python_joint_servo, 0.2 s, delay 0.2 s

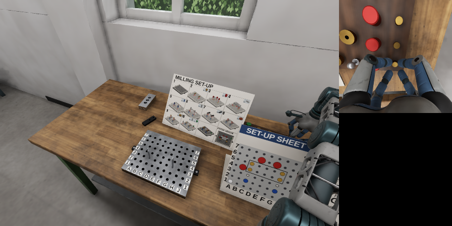R joints 20 -5 58 43 -3 77 32, 740 -195 919, 5 0 -100, 72 -70 4, 28, tips 0 -24 156, 21 0 156, 0 22 156, -23 0 156. Torso joints 575. Base. Head 24 43. Camera 16 197 1552, 67 30 -68, 41 -91 0
arm.servo_j([0.355, -0.086, 1.004, 0.750, -0.050, 1.337, 0.551])
arm.gripper.move(0.028)
arm.move_thumb(0.000, -0.024, 0.156)
arm.move_index(0.021, 0.000, 0.156)
arm.move_middle(0.000, 0.022, 0.156)
arm.move_ring(-0.023, 0.000, 0.156)
torso.move(0.575)
base.move(0.000, 0.000, 0.000)
head.move(0.420, 0.750)

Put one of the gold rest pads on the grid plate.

arm.servo_j([0.357, -0.090, 1.012, 0.782, -0.043, 1.296, 0.545])
arm.gripper.move(0.021)
arm.move_thumb(0.000, -0.024, 0.157)
arm.move_index(0.025, 0.000, 0.158)
arm.move_middle(0.000, 0.025, 0.158)
arm.move_ring(-0.025, 0.000, 0.157)
head.move(0.418, 0.750)
